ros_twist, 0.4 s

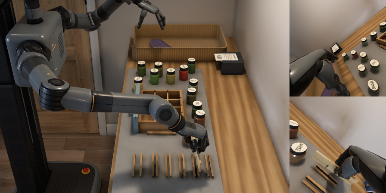R 709 -423 102, 11 0 -99, 99 12 11, 0, tips 15 39 123, 24 54 126, 6 55 124, -13 41 60. L 518 315 256, 0 0 -100, -100 0 0, 96, tips 17 13 122, 29 -106 123, 6 -107 125, -18 -107 121. Camera 599 -1515 1034, -5 84 -55, 100 5 -2

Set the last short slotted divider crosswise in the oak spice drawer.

right_twist: {linear: {x: -0.052, y: 0.110, z: 0.092}, angular: {x: -0.09, y: 0.09, z: 0.62}}
right_gripper: {position: 0.000}
right_thumb: {thumb_x: 0.002, thumb_y: -0.001, thumb_z: 0.001}
right_index: {index_x: 0.000, index_y: 0.000, index_z: 0.000}
right_middle: {middle_x: 0.000, middle_y: 0.000, middle_z: 0.000}
right_ring: {ring_x: 0.000, ring_y: 0.005, ring_z: -0.011}
left_twist: {linear: {x: 0.000, y: 0.000, z: 0.000}, angular: {x: 0.00, y: 0.00, z: 0.00}}
left_gripper: {position: 0.096}
left_thumb: {thumb_x: 0.000, thumb_y: 0.000, thumb_z: 0.000}
left_index: {index_x: 0.000, index_y: 0.000, index_z: 0.000}
left_middle: {middle_x: 0.000, middle_y: 0.000, middle_z: 0.000}
left_ring: {ring_x: 0.000, ring_y: 0.000, ring_z: 0.000}
